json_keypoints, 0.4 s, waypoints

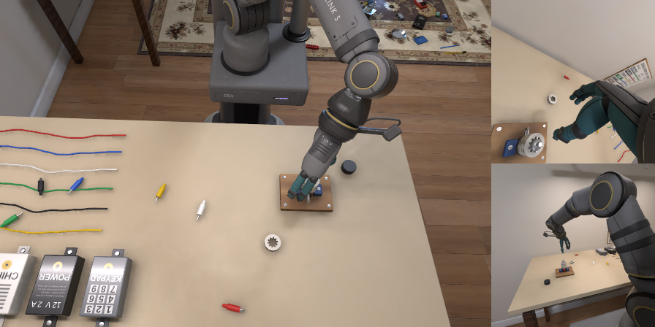R 531 136 151, -2 -4 -100, 80 -61 1, 60, tips 13 3 105, 20 75 105, 5 76 105. Base. Camera 786 17 677, -48 0 -88, -4 100 2
{"arm": {"points": [534.2, 141.1, 271.3, 499.4, 160.2, 151.2, 563.2, 111.7, 151.7], "thumb": [12.6, 2.8, 104.6], "index": [20.1, 75.1, 105.2], "middle": [5.4, 75.9, 105.2]}, "base": [0.0, 0.0, 0.000]}

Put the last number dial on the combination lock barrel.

{"arm": {"points": [606.3, 90.8, 211.3, 578.0, 118.7, 91.2, 632.9, 60.6, 91.4], "thumb": [12.6, 2.6, 104.6], "index": [20.0, 75.5, 105.2], "middle": [5.3, 75.4, 105.5]}, "base": [0.1, 0.1, 0.000]}
